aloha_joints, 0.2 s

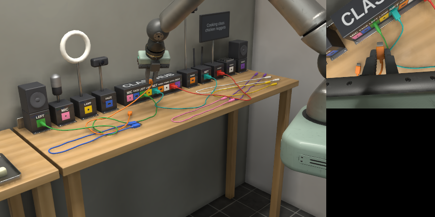R joints 0 39 7 93 -43 35 84, 680 -18 118, 37 -29 -88, -71 -70 -6, 15. Torso joints 502. Camera -73 1084 497, 50 -79 -35, -85 -53 -3
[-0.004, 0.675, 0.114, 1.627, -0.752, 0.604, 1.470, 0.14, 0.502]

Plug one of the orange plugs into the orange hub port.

[0.149, 0.628, 0.177, 1.724, -0.781, 0.473, 1.273, 0.00, 0.502]
